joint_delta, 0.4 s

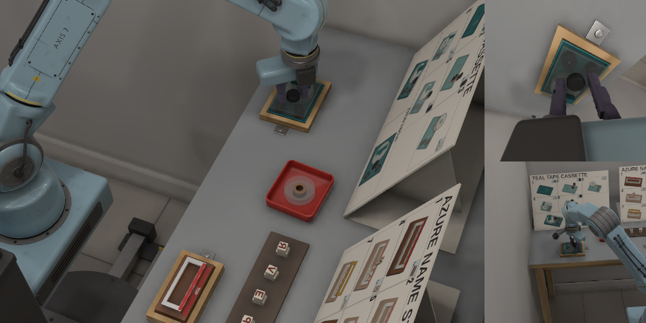R joints 28 38 -34 91 6 67 53, 410 -421 43, 1 -1 -100, -62 78 -1, 32. Torso joints 416. Camera -553 -801 1146, 55 29 -78, 41 -91 -6

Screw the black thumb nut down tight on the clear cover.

R581465651512398468067500
